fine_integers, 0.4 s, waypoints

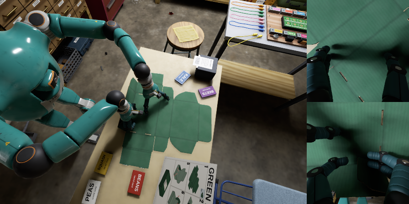R 577 -59 28, 18 1 -98, 4 -100 0, 40, tips 0 -29 129, 12 27 130, -12 29 131. L 682 48 19, 36 -25 -90, -63 -78 -3, 126, tips 0 75 145, 12 -74 147, -12 -74 147. Base. Camera 724 -275 769, -8 41 -91, 98 19 0
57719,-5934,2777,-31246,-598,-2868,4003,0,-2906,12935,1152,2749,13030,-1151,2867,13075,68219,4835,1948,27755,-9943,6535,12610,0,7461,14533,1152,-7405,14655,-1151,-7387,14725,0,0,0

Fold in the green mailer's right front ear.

57409,-5538,2384,-31241,-533,-2805,3842,0,-2896,12937,1151,2759,13106,-1152,2594,12983,68177,5031,149,27668,-10173,6272,11648,0,7118,14670,1151,-7405,14655,-1151,-6490,14993,-14,-11,2
